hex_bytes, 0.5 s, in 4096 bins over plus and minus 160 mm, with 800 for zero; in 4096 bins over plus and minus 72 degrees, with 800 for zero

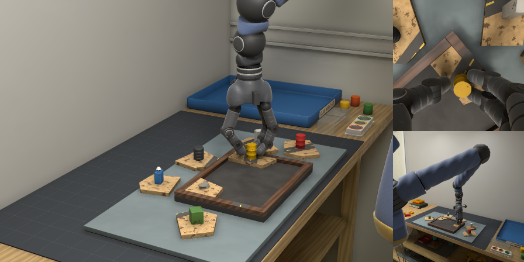R 126 593 1506, 2 100 0, 95 -2 30, 23, tips 0 -23 176, 15 22 177, -15 23 178. Camera 661, 0 34 94, 100 1 0

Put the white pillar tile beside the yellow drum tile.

8C48796718038028D3C6D8007EC8018007FD8038007FA800
